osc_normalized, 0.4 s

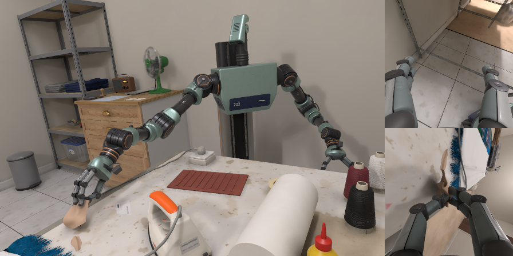R 644 -771 788, 64 -53 -56, 43 -36 83, 0, tips 0 -7 146, 12 5 147, -12 5 147. L 447 286 585, 76 -38 -53, -40 -91 8, 126, tips 0 75 145, 12 -74 147, -12 -74 147. Camera 1382 -541 1162, -95 17 -26, 20 97 -10

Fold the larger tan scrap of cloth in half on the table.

[-0.119, 0.100, -0.176, 0.079, 0.108, 0.000, 0.99, 0.000, 0.000, 0.000, 0.000, 0.000, 0.000, 0.000, 0.000, 0.000, 0.000, 0.000, 0.000, 0.000, 0.000, 0.000, -1.00, 0.000, 0.000, 0.000, 0.000, 0.000, 0.000, 0.000, 0.000, 0.000]
